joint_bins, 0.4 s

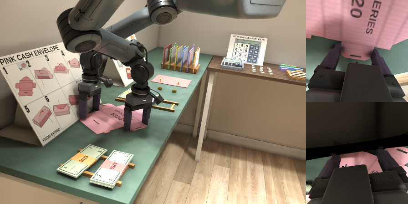R joints 55 -18 -64 7 -58 -31 75, 511 32 17, -6 7 -100, 37 -92 -9, 94. L joints 48 5 -97 79 -69 -41 151, 315 -35 13, 5 1 -100, -15 -99 -2, 79. Torso joints 626. Base. Camera -310 694 489, 56 -74 -37, -77 -63 9

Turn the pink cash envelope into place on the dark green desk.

128 129 123 132 126 131 133 254 125 127 128 131 127 125 133 188 128 128 128 128
